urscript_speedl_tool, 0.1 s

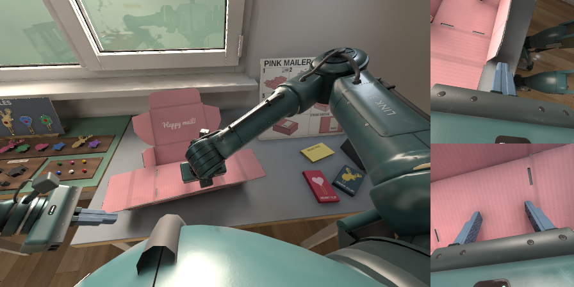R -42 413 273, -11 90 42, 97 0 25, 80. L -251 381 130, 68 71 20, 26 2 -97, 0. Base. Head -15 45. Camera 431, 0 70 71, 100 0 0

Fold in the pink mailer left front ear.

speedl(in_tool([0.000, 0.000, 0.000, 0.00, 0.00, 0.00]), a=5) # right
rq_move(69) # right
speedl(in_tool([0.033, 0.004, 0.056, 0.00, 0.00, 0.00]), a=5) # left
rq_move(255) # left
set_base([0.000, 0.000, 0.00])
set_head([0.00, 0.00])
